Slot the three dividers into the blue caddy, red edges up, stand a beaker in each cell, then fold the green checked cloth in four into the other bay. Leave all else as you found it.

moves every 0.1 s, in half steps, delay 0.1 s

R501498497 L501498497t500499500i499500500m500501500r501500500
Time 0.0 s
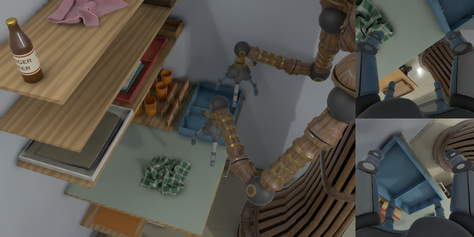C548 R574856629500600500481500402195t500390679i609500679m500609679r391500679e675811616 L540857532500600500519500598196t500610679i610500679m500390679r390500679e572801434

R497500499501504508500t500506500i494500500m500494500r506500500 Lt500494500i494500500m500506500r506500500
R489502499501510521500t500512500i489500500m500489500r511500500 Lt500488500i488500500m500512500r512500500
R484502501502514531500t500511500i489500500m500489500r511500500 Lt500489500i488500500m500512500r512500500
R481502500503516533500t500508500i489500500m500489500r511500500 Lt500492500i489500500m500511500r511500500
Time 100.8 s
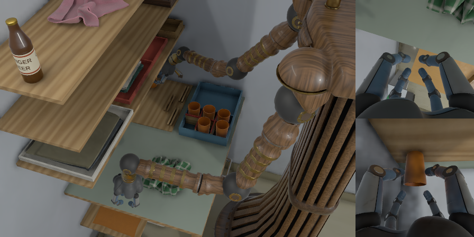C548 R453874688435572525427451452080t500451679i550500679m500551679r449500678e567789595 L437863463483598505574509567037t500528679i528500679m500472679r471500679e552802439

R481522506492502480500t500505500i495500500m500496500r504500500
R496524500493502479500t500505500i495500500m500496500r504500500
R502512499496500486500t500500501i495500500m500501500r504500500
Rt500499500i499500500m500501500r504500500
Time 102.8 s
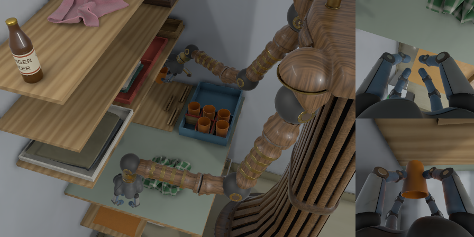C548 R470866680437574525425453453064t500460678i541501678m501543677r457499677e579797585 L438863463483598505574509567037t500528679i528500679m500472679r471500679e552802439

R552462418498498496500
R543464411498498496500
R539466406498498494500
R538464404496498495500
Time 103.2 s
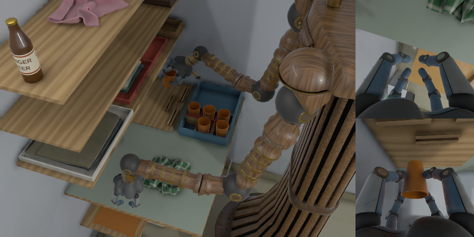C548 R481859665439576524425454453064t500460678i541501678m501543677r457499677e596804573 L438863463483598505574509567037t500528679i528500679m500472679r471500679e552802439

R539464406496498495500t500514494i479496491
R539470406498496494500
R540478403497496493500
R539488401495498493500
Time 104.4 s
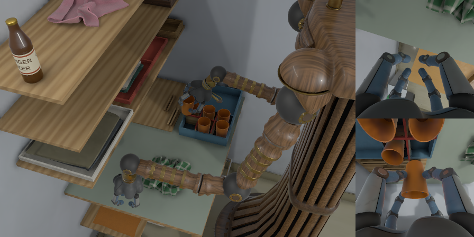C548 R508852598450585517420463452064t500460678i541500678m501543677r457499677e641804557 L438863463483598505574509567037t500528679i528500679m500472679r471500679e552802439

R509532481
R503524497
hold
hold
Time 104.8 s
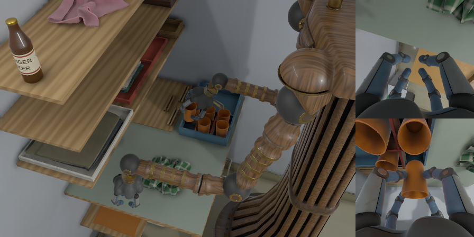C548 R510857594451586517420464453064t500460678i541500678m501543677r457499677e645804556 L438863463483598505574509567037t500528679i528500679m500472679r471500679e551802439

hold
hold
hold
R503498501
hold
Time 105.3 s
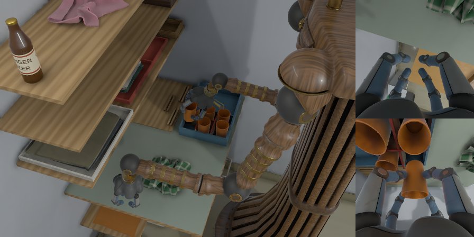C548 R510857594451586517420463453064t500460678i541500678m501543677r457499677e645803556 L438863463483598505574509567037t500528679i528500679m500472679r471500679e552802439

hold
R503500501
hold
Rt500515494i479494491m498484495r517500494
R502512499499500498500
R502540499498498496500
R499556498498498494500
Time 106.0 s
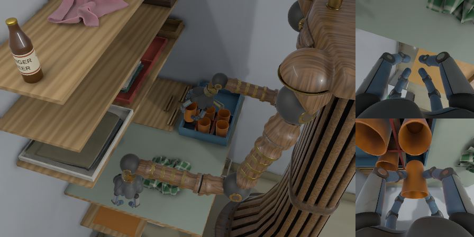C548 R510859594452586516420464453064t500460678i541500678m501543677r457499677e645804556 L438863463483598505574509567037t500528679i528500679m500472679r471500679e552802439

R497558499495500489500
R497550497496500484500
R497542497496500484500
R497528499495500489500
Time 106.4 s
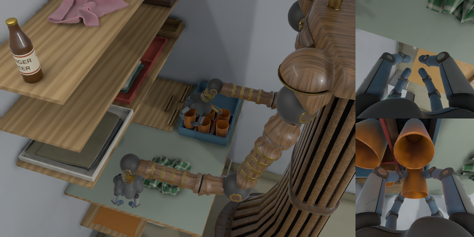C548 R509871593459590514417469453064t500460678i541500678m501543677r457499677e639805557 L438863463483598505574509567037t500528679i528500679m500472679r471500679e552802439

hold
hold
R504498498
hold
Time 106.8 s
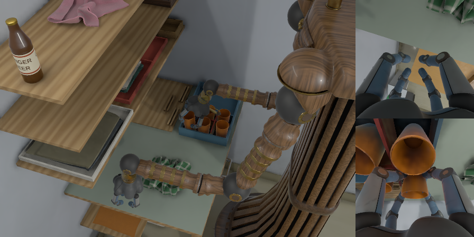C548 R509875593463592512416472454064t500460678i541500678m501543677r457499677e636806557 L438863463483598505574509567037t500528679i528500679m500472679r471500679e552802439

hold
R501496502t500511495i484496493m498488496r513500496
R501492502t500504499i494498498m499496499r504500499
R502472499t500499500i501500500m500501500r499500500
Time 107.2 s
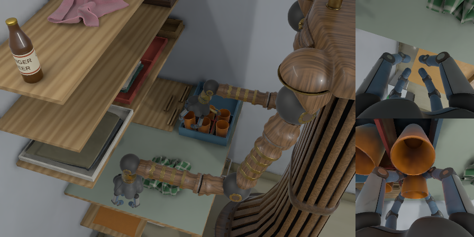C548 R509875593463592512416472454064t500459678i541500678m501543677r457499678e636806558 L438863463483598505574509567037t500528679i528500679m500472679r471500679e552802439

R504450498t500499500i501500500
R504436498t500499500i502500500m500502500r499500500
R503430501t500498500i502500500m500502500r498500500
R501440502t500494500i507500500m500506500r494501500
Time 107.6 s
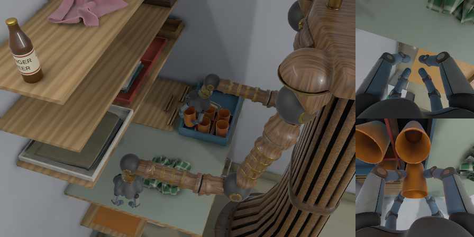C548 R509864593463592512416472454068t500457679i543500678m501545678r455499678e636805557 L438863463483598505574509567037t500528679i528500679m500472679r471500679e552802439

R500456500t500492500i508500500m499507500r493501500
R500478500t500493500m499505501r495501501
hold
hold
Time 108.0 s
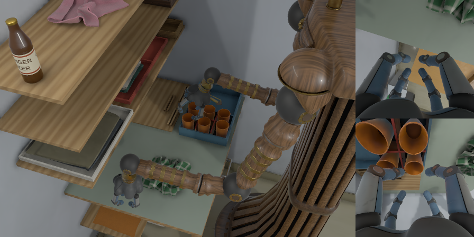C548 R509856593463592512416472454083t500449679i551500679m500552678r449499678e635806558 L438863463483598505574509567037t500528679i528500679m500472679r471500679e552802439

hold
R494500490499500498500t500502500i498500500m500498500r503500500 L506498508498514501500t500502500i502500500m500498500r498500500
R485502480498500496500t500508500i492500500m500492500r508500500 L508498520496528502500
R478504472500500494500t500511500i489500500m500488500r512500500 L510500524496534500500
R471504467499500492500t500511500i489500500m500488500r512500500 L508500525496536500500
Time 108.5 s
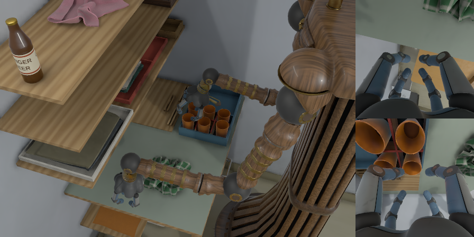C548 R507856591464593511415473454079t500451679i549500679m500550679r451500679e632806558 L438863465483598506580510559040t500530679i530500679m500470679r470500679e552802439

R467506462496500491500t500511500i489500500m500488500r512500500 L507498523496536500500
R465506458496502491500t500511500i489500500m500489500r507500500 L509498522496536500500
R467506457496502491500t500504499i494500498m500494498r506500498 L510498524496536500500
R468506459496500491500t500501500i499500500m500498500r502500500 L510498524496534502500
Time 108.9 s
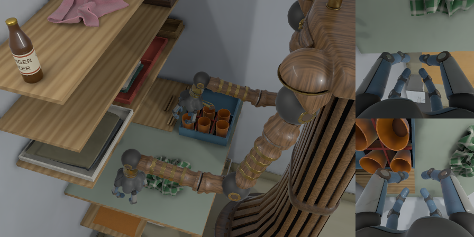C548 R500858583471595510413478455050t500466679i536500679m500535679r465500679e623807559 L440863470485599507593512534041t500530679i530500679m500470679r470500679e551802439

R466506460496500491500t500501500i499500500m500499500r501500500 L510498524496534502500
R465506458496500491500t500507498i491500497m500491497r509500497 L510500524494536500500
R465506458496502491500t500501500i499500500m500499500r502500500 L508500525494536500500
R465506458496502491500t500501499i498500499m500498499r503500499 L507500523496534500500
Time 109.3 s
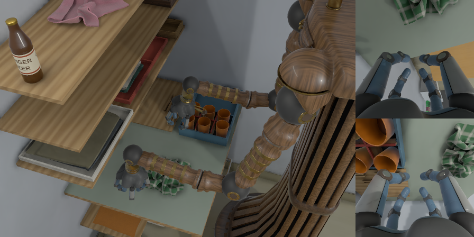C548 R492860574478597508412483456042t500469678i531500678m500531678r468500678e611807560 L442864476487599506599513506041t500530679i530500679m500470679r470500679e551801440

R465506458496500491500t500505498i493500497m500492497r508500497 L508498525496534500500
R466506460496500491500t500499501i501500501m500500501r500500501 L510498524496536500500
R466506460496500491500t500503499i495500498m500495498r505500498 L510500524496536500500
R468506459496500491500t500496502i505500503m500506503r494500503 L510500524496534502500
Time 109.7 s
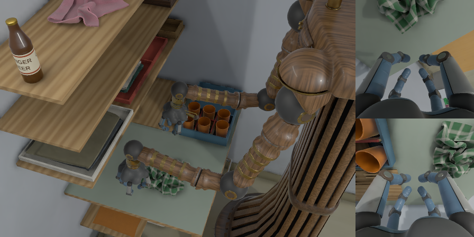C548 R484862564485599506410489457032t500473677i526500676m500525676r475500676e598806560 L443864481488599506597513479041t500530679i530500679m500470679r470500679e549801440

R466508460497502493500 L510498524496534502500
R467512462495502493500 L510498524496536500500
R469518461495500493500t500499501 L508500525496536500500
R469524463498500494500 L508502525496534500500e481494495
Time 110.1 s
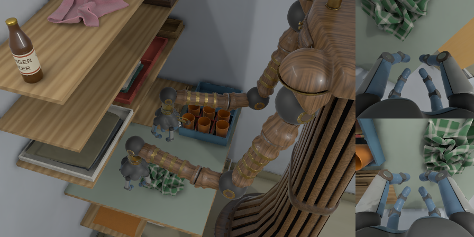C548 R477864555492600503409494458041t500469678i530500678m500530679r470500679e586803559 L445864486490599506587512453041t500530679i530500679m500470679r470500679e548800441

R473528466498500496500 L510506528496534500500e481492495
R476532469497500497500 L512510530496536500500
R478534472497500497500 L515518537496536500500
R478536474498500496500 L515528541495534498500
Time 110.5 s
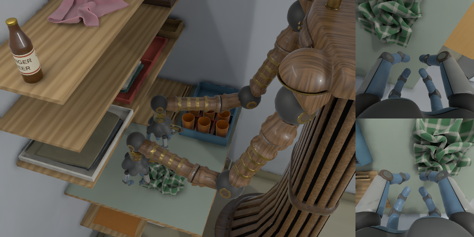C548 R471870548496600502409497458042t500469679i531500679m500530679r469500679e577799557 L446865491491599505574510433041t500530679i530500679m500470679r470500679e545799440

R482532477 L514542550495534498500
R486524482497500499500 L516554554494534496500
R490516487 L515550548497526497500
R494512492 L512534534499518498500
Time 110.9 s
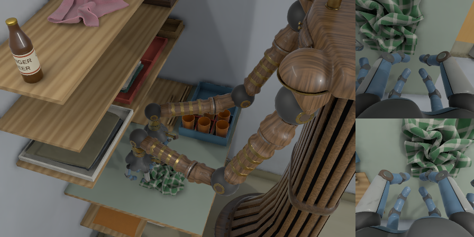C548 R465879542500600501409500459042t500469679i531500679m500530679r469500679e569796556 L450875503495600502550504414041t500530679i530500679m500470679r470500679e540797443

L510516518500510500500
R502498499500500500500
hold
hold
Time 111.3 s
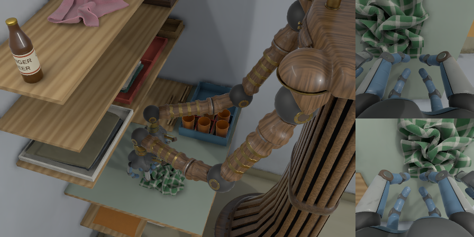C548 R464880541500600500409500459042t500469679i531500679m500530679r469500679e567795555 L451880508496600501543503410041t500530679i530500679m500470679r470500679e538796445

hold
hold
L501498502
L502498504
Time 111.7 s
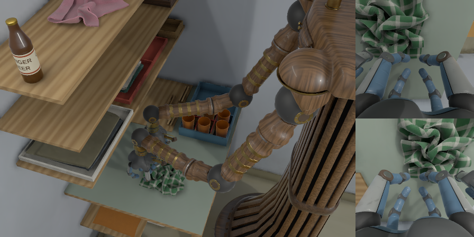C548 R464880541500600500409500459042t500469679i531500679m500530679r469500679e567795555 L451880507496600502543503410041t500530679i530500679m500470679r470500679e538796445

hold
hold
hold
R502522499 L502520499499500498500
R500546500 L502544499498500496500
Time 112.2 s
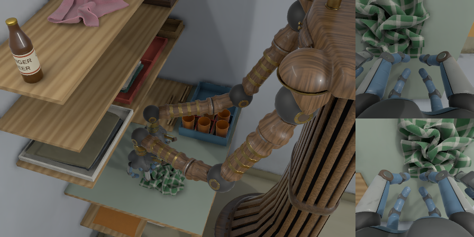C548 R464880541500600500409500459042t500469679i531500679m500530679r469500679e567795555 L451880508496600502543503410041t500530679i530500679m500470679r470500679e538796445

R500556500500502500500 L502554499498500496500
R500554500 L502554499498500496500
R503546501 L502546499498500496500
R504536500 L504536498
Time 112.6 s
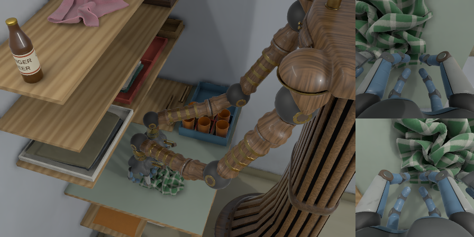C548 R464892541501600500409501459042t500469679i531500679m500530679r469500679e564793555 L451892508499600500543500410041t500530679i530500679m500470679r470500679e534794448

R504520498 L504518498
R502504499
hold
hold
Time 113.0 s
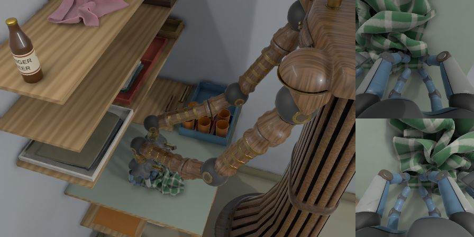C548 R464897541500600501409501459042t500469679i531500679m500530679r469500679e562792554 L451897508500600500543500410041t500530678i530500679m500470678r470500679e532793450

Rt500503500i498500500m500497500r503500500 Lt500498500i498500500m501502500r502500500
Rt500502500i496500500m500495500r505500500 Lt500496500i496500500m500504500r505500500
Rt500501500 L503504501
Rt500499500i495500500m500495500r505500500 Lt500496500i496500500m500504500r505500500
Ri495500500m500495500r505500500 L504504498t500496500i496500500m500504500r505500500
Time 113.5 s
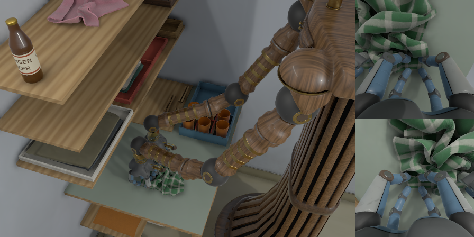C548 R464897541501600501409501459038t500470679i528500679m500527679r473500679e562792554 L451897508500600500543500410036t500527678i527500679m500472679r473500679e532793450

Ri495500500m500495500r505500500 Lt500496500i496500500m500504500r505500500
Ri495500500m500494500r506501500 Lt500496500i495500500m500505500r505500500
Ri495500500m500494500r506501500 Lt500496500i495500500m500505500r505500500
Ri495500500m500494500r506501500 Lt500496500i495500500m500505500r505500500
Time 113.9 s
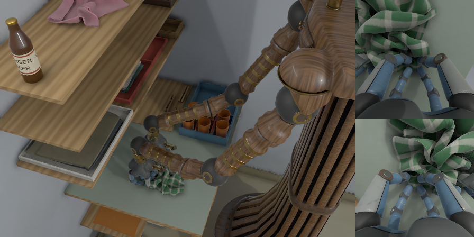C548 R464896541500600501409501459034t500468679i523500679m500522679r478499679e562792554 L451897508500600500543500410027t500523679i523500679m500476679r478500679e532793450

Ri495500500m500494500r506500500 Lt500496500i495500500m500505500r505500500
Ri495500500m500494500r506500500 Lt500496500i495500500m500505500r506500500
Ri494500500m500493499r502501499 Lt500496500i495500500m500505500r506500500
Ri494500500m499492499 Lt500495500i495500500m500505500r506500499
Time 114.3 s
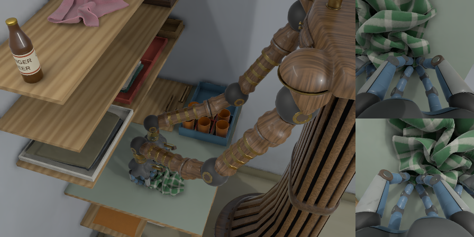C548 R463896541500600501409500460028t500468679i518500680m501516680r483499680e562792554 L451897508500600500543500410018t500518679i518500679m500481679r483500679e532793450

Ri492501499m499497499 Lt500495500i494500500m500506500
Rt500505498i491501495m500490495r509501496 Lt500495500i494500500m500506500r501500499
Rt500514494i481501488m500481487r521500489 Lt500495500i499500500m500506500
Rt500521490i473501480m500470479r530500481 Lt500494499i499500499m500507499
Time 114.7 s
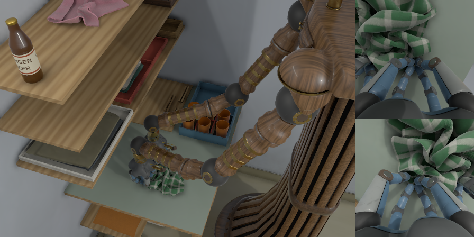C548 R464896540500600500409500459023t500470679i511499679m500512680r485500679e562793554 L451896508500600500543500410008t500513680i514500680m500486680r487500679e532793450

Rt500518490i473502479m500470477r530501479 Lt500497498i496500498m500504498r502500499
Rt500514492i475503481m501472479 Lt500489494i483501491m500515491r514500493
Rr525503482 Lt500482489i471501483m500526483r525500485
Lt500476484i464501475m500532476r532500477
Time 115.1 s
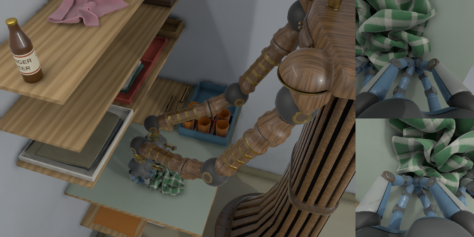C548 R464897541500600500409500459009t500479675i507497676m500507677r493497675e562793554 L451896508500600500543500410002t500511679i513499680m500489679r487500679e532793450

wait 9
Rm500471479
hold
hold
L504504498
hold
hold
R503498501 L504502498
R504486500 L504490498
R502472499 L504476498
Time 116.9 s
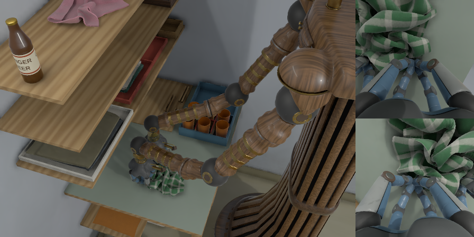C548 R464897541500600500409500459010t500479675i507496676m500508677r493497676e562793554 L451896508500600500543500410000t500510679i512499680m500490679r490500678e532793450

R502454499 L504456498r529500479
R504448500 L502448499
R504466500 L502464499
R503488501
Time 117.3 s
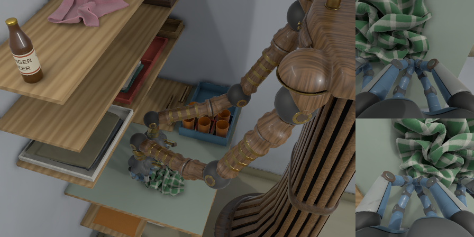C548 R464890541500600500409500459010t500479675i507496676m500508677r493497676e566795555 L451890507500600500543500410000t500510679i511498679m500490679r490500677e534794447

L503500501
hold
hold
hold
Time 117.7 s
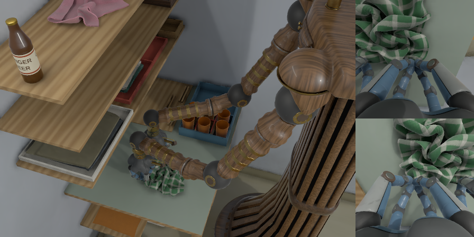C548 R464887541500600500409500459010t500479675i507496676m500508677r493497676e566795555 L451887507500600500543500410000t500510679i511498679m500490679r490500677e534794447

hold
hold
hold
hold
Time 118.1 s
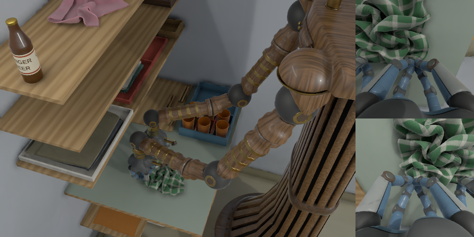C548 R464887541500600500409500459010t500479675i507496676m500508677r493497676e566795555 L451887507500600500543500410000t500510679i511498679m500490679r490500677e534794447

hold
hold
hold
hold
hold
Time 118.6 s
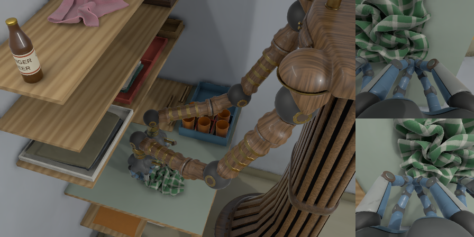C548 R464887541500600500409500459010t500479675i507496676m500508677r493497676e566795555 L451887507500600500543500410000t500510679i511498679m500490679r490500677e534794447

hold
hold
hold
hold
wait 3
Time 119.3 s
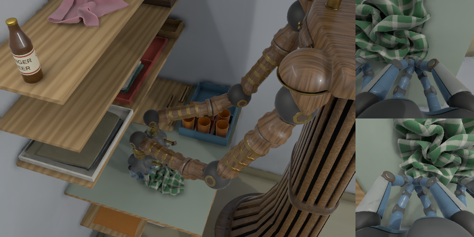C548 R464887541500600500409500459010t500479675i507496676m500508677r493497676e566794555 L451887507500600500543500410000t500510679i511498679m500490679r490500677e534794447

hold
hold
hold
hold
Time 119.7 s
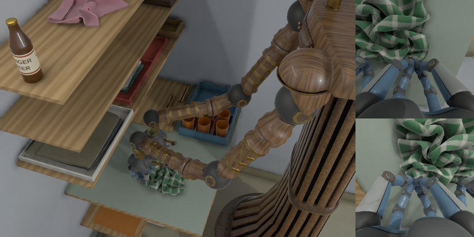C548 R464887541500600500409500459010t500479675i507496676m500508677r493497675e566795555 L451887507500600500543500410000t500510679i511498679m500490679r490500677e534794447

hold
hold
hold
hold
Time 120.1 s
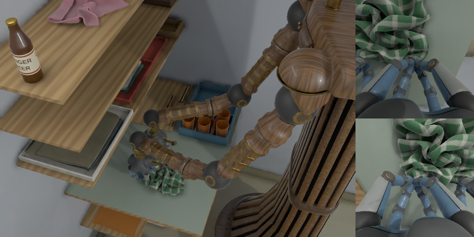C548 R464887541500600500409500459010t500479675i507496676m500508677r493497675e566795555 L451887507500600500543500410000t500510679i511498679m500490679r490500677e534794447

hold
hold
hold
hold
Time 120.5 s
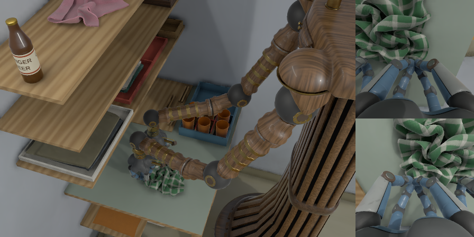C548 R464887541500600500409500459010t500479675i507496676m500508677r493497675e566795555 L451887507500600500543500410000t500510679i511498679m500490679r490500677e534794447

hold
hold
hold
hold
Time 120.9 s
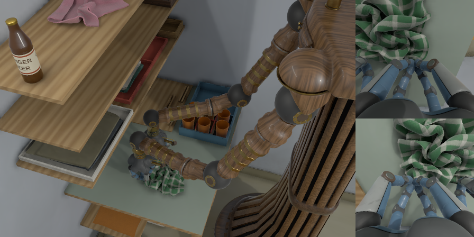C548 R464887541500600500409500459010t500479675i507496676m500508677r493497675e566795555 L451887507500600500543500410000t500510679i511498679m500490679r490500677e534794447

hold
hold
hold
hold
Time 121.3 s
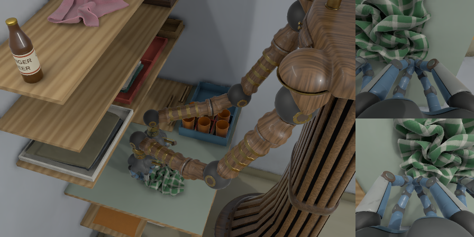C548 R464887541500600500409500459010t500479675i507496676m500508677r493497675e566795555 L451887507500600500543500410000t500510679i511498679m500490679r490500677e534794447

hold
hold
hold
hold
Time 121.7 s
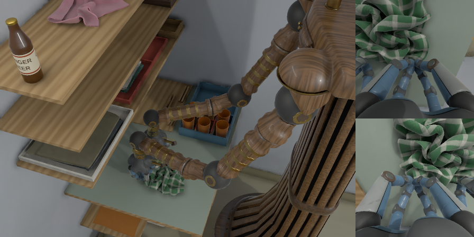C548 R464887541500600500409500459010t500479675i507496676m500508677r493497675e566795555 L451887507500600500543500410000t500510679i511498679m500490679r490500677e534794447

hold
hold
hold
hold
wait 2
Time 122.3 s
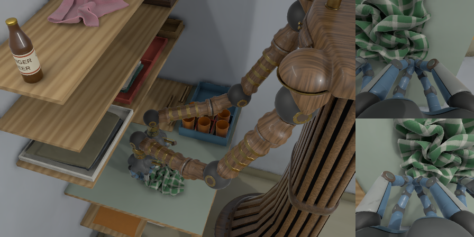C548 R464887541500600500409500459010t500479675i507496676m500508677r493497675e566795555 L451887507500600500543500410000t500510679i511498679m500490679r490500677e534794447

hold
R502470499500494504500 L512470488505494502500
R503440497500486511500 L524440475511488506500
R506418493502482514500 L533418465515482511500
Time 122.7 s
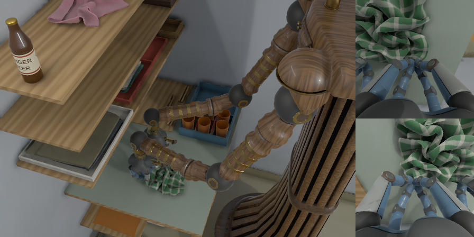C548 R463883541498600500410498456010t500479675i507496676m500508677r493497675e567795555 L452883506499600503546503411000t500510679i511498679m500490679r490500677e537796446

R508408492504480514500 L539408462516478513500
R504406494504478514500 L538406461516478513500t500478485
R502408495504478514500 L535408459518478512500
R501406493502480516500 L533408460517478510500
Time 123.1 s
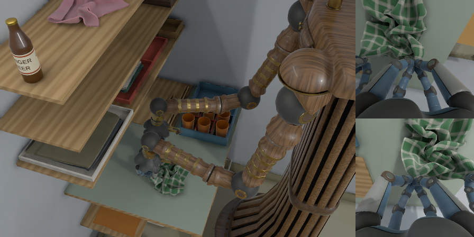C548 R464865539487599501417490445010t500479675i507496676m500508677r493497675e576799556 L459865499489598514556518419000t500510679i511499679m500490679r491500677e560804443

R501406493503480518500 L534406462519478509500
R505404496501480519500 L535404464521480509500
R505402496500482522500 L533404465523480508500
R505402496499482524500 L531402465525480507500
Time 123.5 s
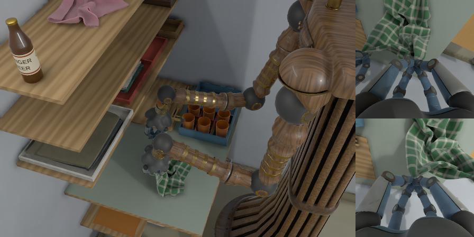C548 R464842538472596499431479431010t500479675i507496676m500508677r493497676e582802557 L467842490477593528567536435000t500510679i511499679m501490679r491500677e579807447

R505404496498482527500 L529402466528482504500
R505402496498484531500 L527402467529484503500e519500514
R505402496498484531500 L527400467529486503500i468500477
R505402496498484531500 L528400469531486502500
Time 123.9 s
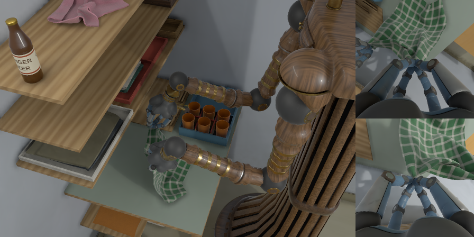C548 R464823536455589494444466424010t500479675i507496676m500508677r493497676e589804558 L472823484469586541573549452000t500510679i510501679m500490678r490500677e588807450

R505406496498486531500 L525406472531486502500
R503422497495488526500 L521424478525488503500
R504446498497492519500 L517444484518492501500
R502472499 L510470492511496500500
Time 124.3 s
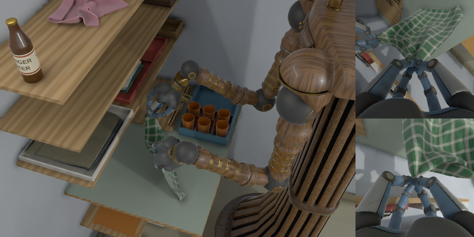C548 R464803535438577486461454420010t500479675i507496676m500508677r493497676e594805558 L477803478462575554575559471000t500510679i510500679m500490679r491500677e590807452

R502490499500498504500
hold
hold
hold
